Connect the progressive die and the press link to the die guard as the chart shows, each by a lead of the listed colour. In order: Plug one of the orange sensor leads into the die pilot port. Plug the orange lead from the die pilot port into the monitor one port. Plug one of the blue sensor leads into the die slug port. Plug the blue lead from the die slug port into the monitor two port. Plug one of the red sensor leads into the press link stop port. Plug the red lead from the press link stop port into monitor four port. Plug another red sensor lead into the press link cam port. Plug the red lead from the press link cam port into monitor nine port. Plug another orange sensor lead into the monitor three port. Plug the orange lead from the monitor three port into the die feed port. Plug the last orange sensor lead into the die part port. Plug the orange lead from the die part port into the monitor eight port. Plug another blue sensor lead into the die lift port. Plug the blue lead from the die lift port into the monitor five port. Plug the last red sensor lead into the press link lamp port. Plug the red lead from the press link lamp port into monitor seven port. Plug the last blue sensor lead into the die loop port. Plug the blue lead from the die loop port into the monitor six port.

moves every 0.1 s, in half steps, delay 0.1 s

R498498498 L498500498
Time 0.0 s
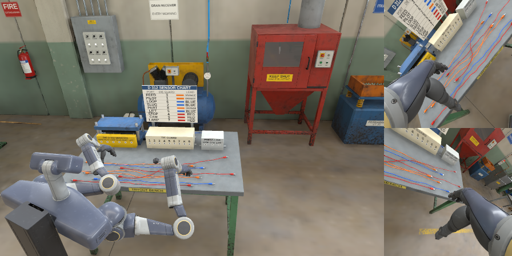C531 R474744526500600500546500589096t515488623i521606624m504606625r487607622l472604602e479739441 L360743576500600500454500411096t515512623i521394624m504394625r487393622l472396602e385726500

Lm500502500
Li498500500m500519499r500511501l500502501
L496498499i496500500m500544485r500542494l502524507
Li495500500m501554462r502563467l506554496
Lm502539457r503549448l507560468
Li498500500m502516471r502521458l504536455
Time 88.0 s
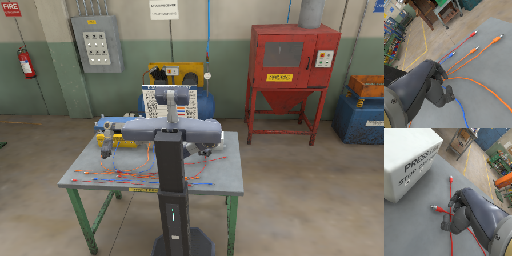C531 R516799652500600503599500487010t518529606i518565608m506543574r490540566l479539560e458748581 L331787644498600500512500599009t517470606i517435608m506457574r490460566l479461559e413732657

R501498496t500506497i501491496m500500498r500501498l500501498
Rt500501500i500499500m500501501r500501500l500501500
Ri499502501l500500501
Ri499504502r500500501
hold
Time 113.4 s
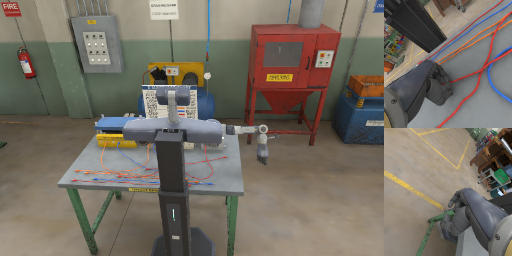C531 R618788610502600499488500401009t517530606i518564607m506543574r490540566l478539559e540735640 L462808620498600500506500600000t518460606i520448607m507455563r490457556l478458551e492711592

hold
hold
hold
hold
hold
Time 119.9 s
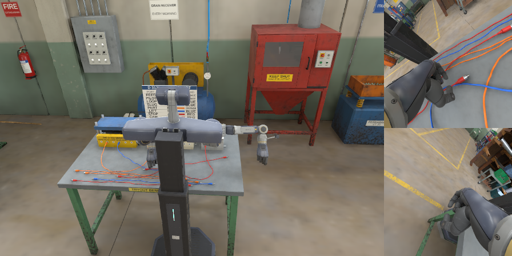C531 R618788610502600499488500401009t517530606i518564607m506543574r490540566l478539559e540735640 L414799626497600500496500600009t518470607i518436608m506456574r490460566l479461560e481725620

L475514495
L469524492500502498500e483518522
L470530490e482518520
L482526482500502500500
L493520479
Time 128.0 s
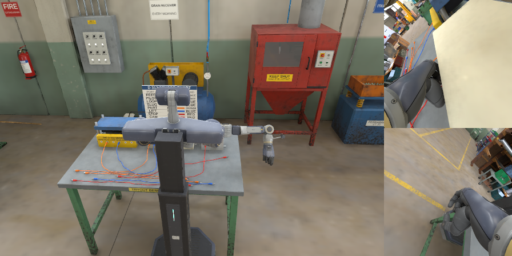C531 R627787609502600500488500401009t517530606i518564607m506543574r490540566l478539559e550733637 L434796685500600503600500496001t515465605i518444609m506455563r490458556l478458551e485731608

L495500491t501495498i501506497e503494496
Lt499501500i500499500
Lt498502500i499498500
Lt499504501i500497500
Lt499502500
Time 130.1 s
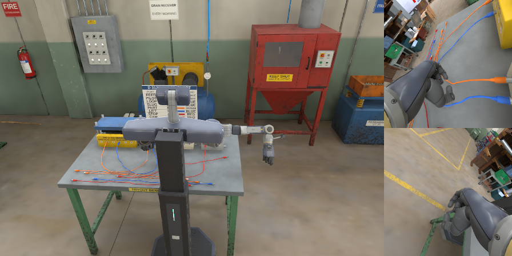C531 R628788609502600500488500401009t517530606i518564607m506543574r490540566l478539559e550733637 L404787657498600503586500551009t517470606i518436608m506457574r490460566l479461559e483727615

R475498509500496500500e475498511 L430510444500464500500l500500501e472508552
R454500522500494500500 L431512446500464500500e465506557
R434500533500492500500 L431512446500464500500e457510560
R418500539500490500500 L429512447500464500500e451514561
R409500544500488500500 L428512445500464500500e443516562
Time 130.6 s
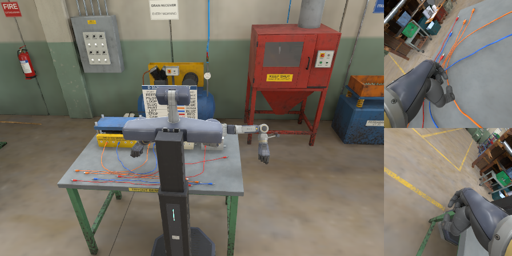C531 R616788615502600500494500400009t517530606i518564607m506543574r490540566l478539559e534735641 L385790642498600502564500577009t517470606i518436608m506457574r490460566l478461560e473730631

R407502546500488500500 L430512444500464500500e437514560
R407504544500488500500 L433512446500464500500e429514559
R407506544500488500500 L433512446500464500500e421516557
R407508546500488502500 L433510446500466500500e414514551
R409512546500488502500 L439510451500468500500
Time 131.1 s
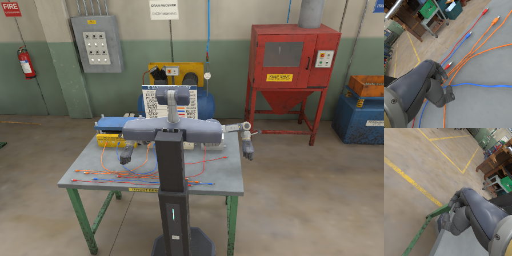C531 R590789628503600500506500400009t517530606i518564607m506543574r490540566l478539559e507737640 L366793628498600501533500594009t517470606i518436608m506457574r490460566l478461560e452734647

R409514546500488500500 L448508458500472500500
R411516544500488502500e428502473 L464506468500480502500
R411520544500488502500e436496474 L477504481500488502500
R413522545500488502500e440496471 L491500491
R415522543500488502500e448498470
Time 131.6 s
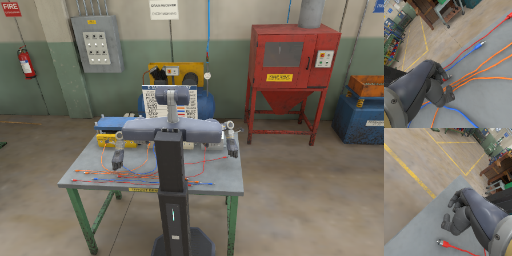C531 R565794641503600500518500402009t517530606i518564607m506543574r490540566l478539559e487738632 L355795619497600501514500599009t517470606i518436608m506457574r490460566l478461560e438736652

R422518540500490500500e458500473 L502498498
R432516533500492500500e469498480 L502498498500500500500
R454512522500494502500
R475506511
R491502505502498502500
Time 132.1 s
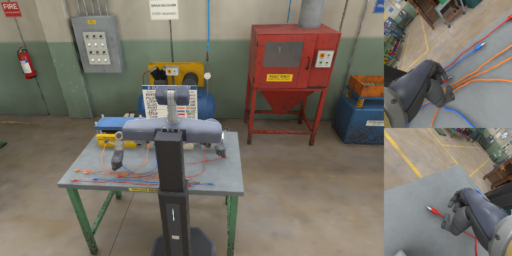C531 R548798650503600500526499403009t517530606i518564607m506543574r490540566l478539559e479738627 L355795619497600500514500599009t517470606i518436608m506457574r490460566l478461560e438736652

R496500502
hold
R500500498
hold
hold
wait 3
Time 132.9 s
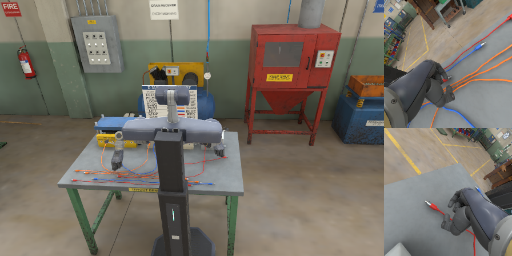C531 R546799652502600501527500404009t517530606i518564607m506543574r490540566l478539559e478738626 L355795619497600500514500599009t517470606i518436608m506457574r490460566l478461560e438736652

R504498498 L504498498
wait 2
R502500498
hold
R504502498
R516510500500502500500
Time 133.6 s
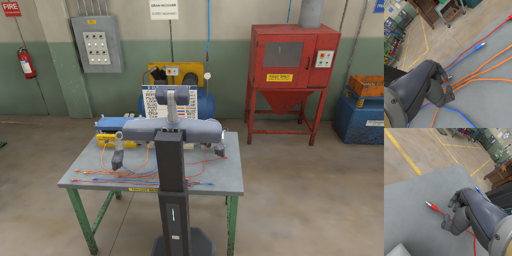C531 R546799651502600501526500404009t517530606i518564607m506543574r490540566l478539559e479738627 L355795619497600500514500599009t517470606i518436608m506457574r490460566l478461560e439736652

R529518502498506500500
R533528504498508500500
R531536504500506500500
R518534500
R506528497
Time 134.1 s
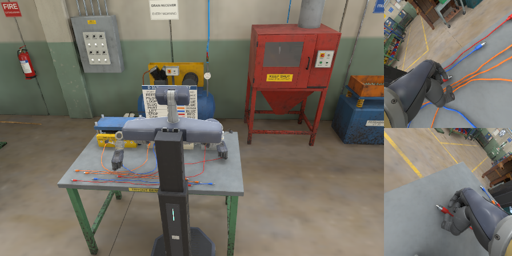C531 R553807653502600500522499402009t517530606i518564607m506543574r490540566l478539559e487741630 L355795619497600500514500599009t517470606i518436608m506457574r490460566l478461560e439736652

R502516498
hold
Rt500504501i500496501
hold
hold
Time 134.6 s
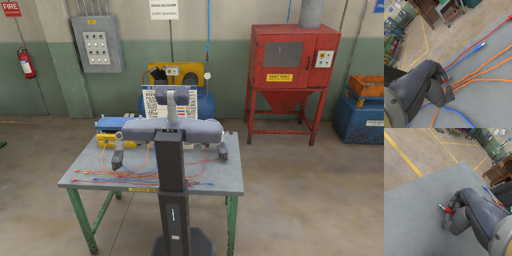C531 R554808653503600500522499402005t517532606i518561607m506543574r490540566l478539559e487742630 L355795619497600501514500599009t517470606i518436608m506457574r490460566l478461560e439736652

Rt500503501i500496501
hold
Rt500500499i500498499
Rt502508495i502492495m500500498r500501498l501501498
Rt502515491i503486491m500500497r500500497
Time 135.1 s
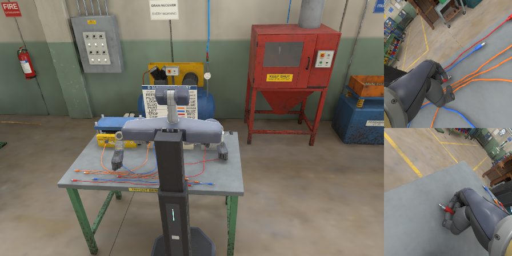C531 R554808652503600500522499402002t517534606i518559607m506543574r490540566l478539559e487742630 L355795619497600500514500599009t517470606i518436608m506457574r490460566l478461560e439736652

Rt502517491i503485492m500500497r500500497l501500497
Rt502516492i502484493m500500497r500500497l501500498
Rm500500497r500500497l500500498
Rm500500497r500500497l500500498
Rt503516491i502485492m500500497r500500497l500500498
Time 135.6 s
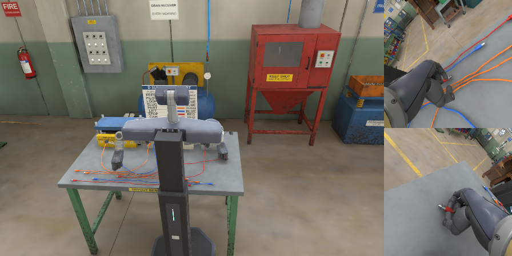C531 R553808652503600500522499402000t517536605i520558606m506543568r490540561l479540555e487742630 L355795619497600501514500599009t517470606i518436608m506457574r490460566l478461560e439736652

hold
R500500500m500500497r500501497l500501498e499492504
R498488498
R498466498
R496442497500494500500m500501498r500501499l500501498
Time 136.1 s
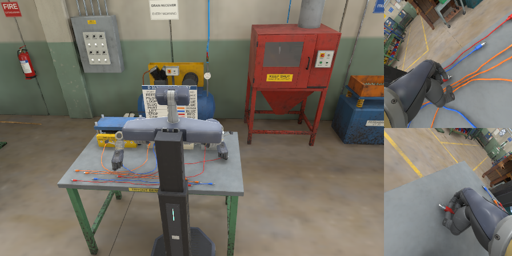C531 R554805653502600500522500402000t517536605i518558607m506543564r490541557l478541552e486740631 L355795619497600500514500599009t517470606i518436608m506457574r490460566l478461560e439736652

R489438495500486500500
R481458492500474500500e461490477
R477480491500466500500i504484490m500501500r499501499e455500465
R475492491500464500500e456510457 L502500498
R475496491500462500500e460514455
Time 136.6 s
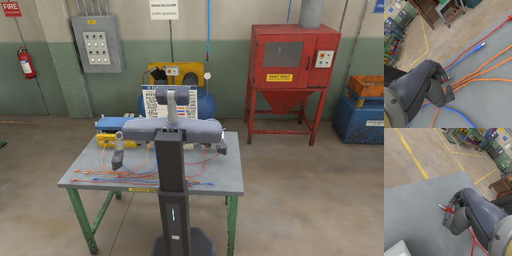C531 R548795651502600501546500411001t517536605i519558606m506545563r490542556l478541551e475739623 L355795619497600500514500599009t517470606i518436608m506457574r490460566l478461560e439736652

R475496491500462500500e462514452
R475496491500464500500e463512450
R475496491500464498500e467512450
R475498491500464500500
R475498491500464500500
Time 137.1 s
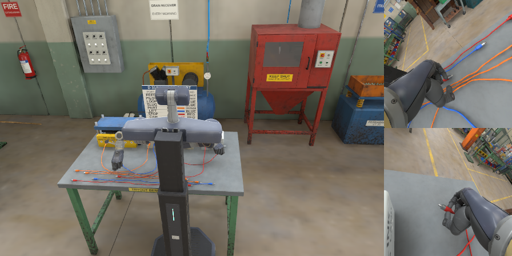C531 R541794650502600502572499430001t517536605i519558606m506545563r490542556l478541551e467742612 L355795619497600500514500599009t517470606i518436608m506457574r490460566l478461560e439736652

R475496493502464500500
R475496493500464500500
R475496491500464500500
R475496491500462500500e483506444
R477498491500464500500
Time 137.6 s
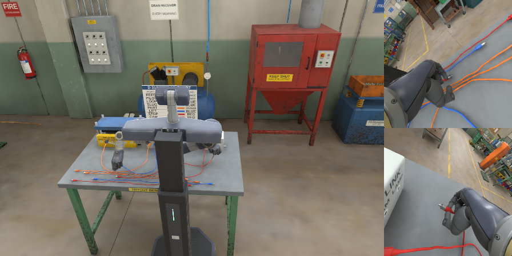C531 R533794648502600503593500463001t517536605i519558606m506545563r490542556l478541551e460746593 L355795619497600500514500599009t517470606i518436608m506457574r490460566l478461560e439736652

R479498493500468500500
R483498494502476500500
R491498495500486500500
R496498497500492502500
hold
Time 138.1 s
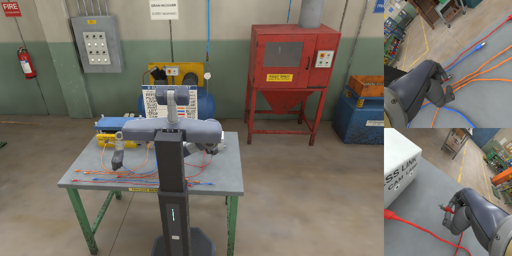C531 R529793647501600503598500482001t517536605i519558606m506545563r490542556l478541551e459748584 L355795619497600500514500599009t517470606i518436608m506457574r490460566l478461560e439736652

R500500498500498500500
hold
hold
hold
hold
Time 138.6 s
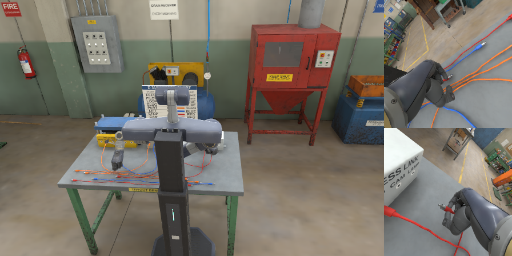C531 R529793647501600503599500484001t517536605i519558606m506545563r490542556l478541551e459748583 L355795619497600500514500599009t517470606i518436608m506457574r490460566l478461560e439736652

hold
R504500512
R506502530
R506504550
R508506565e512492561
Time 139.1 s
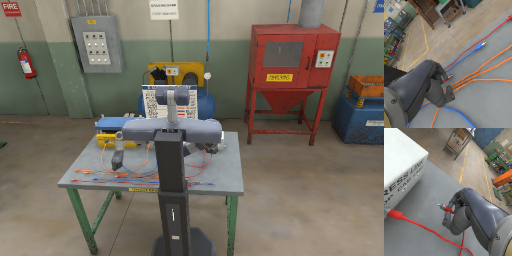C531 R529794654501600503599500484001t517536605i519558606m506545563r490542556l478541551e460748590 L355795619497600501514500599009t517470606i518436608m506457574r490460566l478461560e439736652

R509508567e514490561
R507508558502498500500e517494550
R508508543
R506506531
R503502524
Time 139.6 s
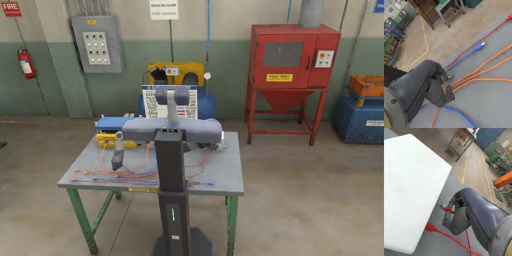C531 R531796669501600503599500484001t517536605i519558606m506545563r490542556l478541551e464746602 L355795619497600500514500599009t517470606i518436608m506457574r490460566l478461560e439736652

R503500520
R504500516
R504500514
R502498512
R500498514
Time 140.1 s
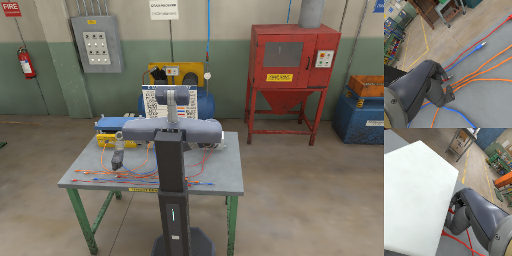C531 R532796673501600503599500484001t517536605i518558606m506545563r490542556l478541551e466746606 L355795619497600501514500599009t517470606i518436608m506457574r490460566l478461560e439736652

R500498518
R501498520
R499498522
R499498522
R498498518
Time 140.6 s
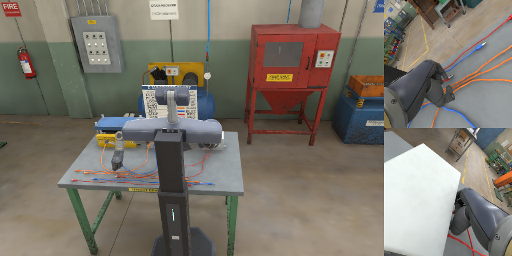C531 R532796675501600503599500483001t515536605i518558607m506545563r490542556l478541551e467745609 L355795619497600501514500599009t517470606i518436608m506457574r490460566l478461560e439736652

hold
hold
hold
R498498502
R499498490500500500500t504512494i503487493r500501500e491496491
R499498490t501504498i501495498r500501500
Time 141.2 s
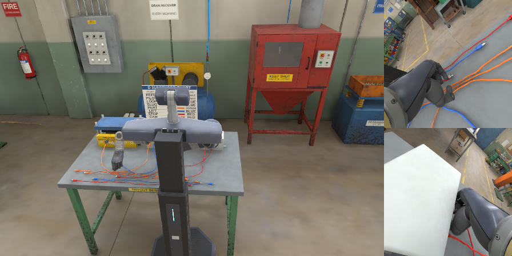C531 R532796675501600504599500484001t515536605i518558607m506545563r490542556l478541551e467745608 L355795619497600501514500599009t517470606i518436608m506457574r490460566l478461560e439736652

R499498492t499499500i500501500r500499500
Rt499498500i500502500r500499500
Rt499497500i500503500
Rt499497501
Rt500498500
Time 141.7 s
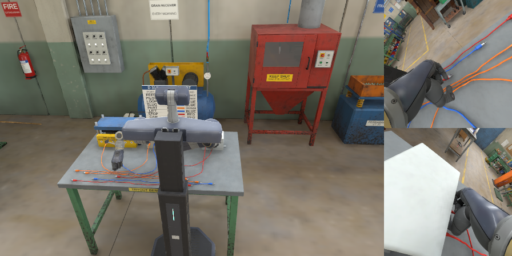C531 R532796674501600503599500483005t515533605i518561607m506545563r490542556l478541551e466745607 L355795619497600500514500599009t517470606i518436608m506457574r490460566l478461560e439736652

hold
Rt501499500i499501500m500499505r500500503l500499503
R502500498t502499500i499502500m500500506r500499504
R501498496t502499501m500500506r500499507l501498506
R501488492m500499505l501500503
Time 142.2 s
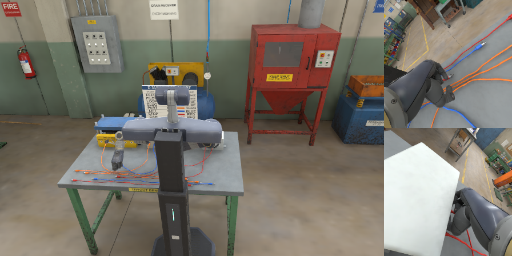C531 R532796674501600503599499483008t516531605i518564607m506545568r490541560l478540553e466745607 L355795619497600500514500599009t517470606i518436608m506457574r490460566l478461560e439736652

R502478488m500500502r500499504l500500503
R509462477500504500500m500500502r500500502l500500502
R522454465500510500500m500500502r500500502l501499503
R544466450500520500500m500500502l501500501
R567482441500530500500t501500500m500500502l500500501e509492521
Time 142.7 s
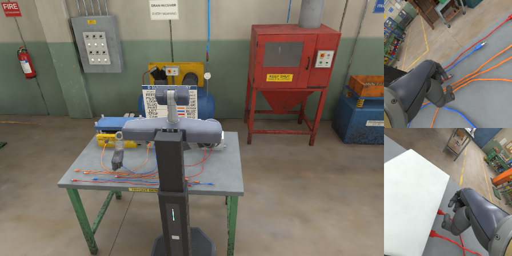C531 R535788668501600503598500478009t517530606i518564607m506544572r490540566l479539559e464743606 L355795619497600500514500599009t517470606i518436608m506457574r490460566l478461560e439736652

R577492438500536500500l500500501e516494532
R577494440500536500500e523498537
R577496440500534500500e529498541
R577496442500534500500
R577496444500534500500
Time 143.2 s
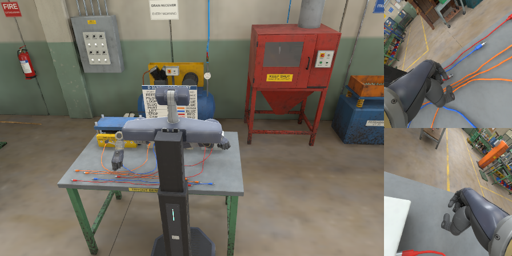C531 R555786652502600503585500447009t518530606i518564608m506544574r490540566l479539560e471742616 L355795619497600500514500599009t517470606i518436608m506457574r490460566l478461560e439736652

R578498448500536500500
R578500450500536500500 L507500491
R578502452500534500500e563494552 L516502484
R579502454500534500500e569490552 L531508472
R579502454500534500500e577492549 L541512460500502500500
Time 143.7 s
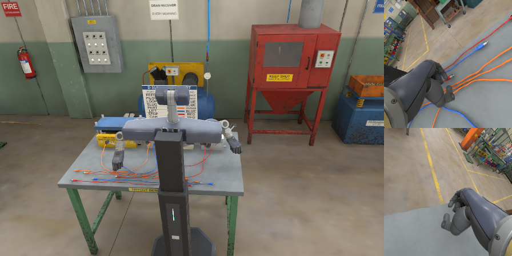C531 R577786638502600502563501422009t518530606i518564608m506544574r490540566l479539560e487741631 L357796617497600501514500599009t517470606i518436608m506457574r490460566l478461560e442736651

R578502452500534500500 L547512456
R577502454500534500500 L545510456
R577502454500534500500 L530508468
R577502454500534498500e596488524 L516504482
R575502456500534498500e599484518 L509502491
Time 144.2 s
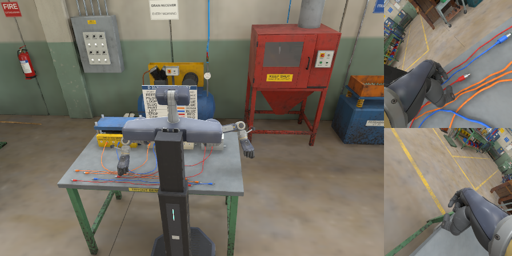C531 R599786625502600501533500406009t518530606i518564608m506544574r490540566l479539560e513739640 L368799607497600500515500599009t517470606i518436608m506457574r490460566l478461560e451738646

R575502456500534500500e604486509
R575502454500534500500e607484500
R575502454500534500500e604484491 L500500498
R567500459500530498500e597482486
R556500465502526498500e580486482 L500500498
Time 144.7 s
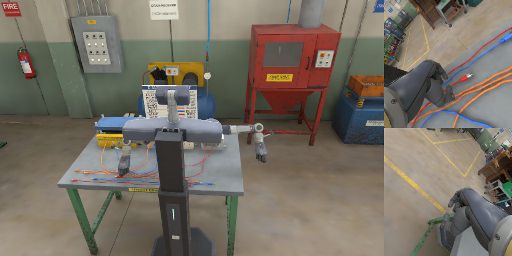C531 R620787613502600500501500400009t518530606i518564608m506544574r490540566l479539560e542734640 L369799606497600500515500599009t517470606i518436608m506457574r490460566l478461560e451738646

R537500475502518500500e556490483
R522498485500510500500
R509498493
R499498496
hold
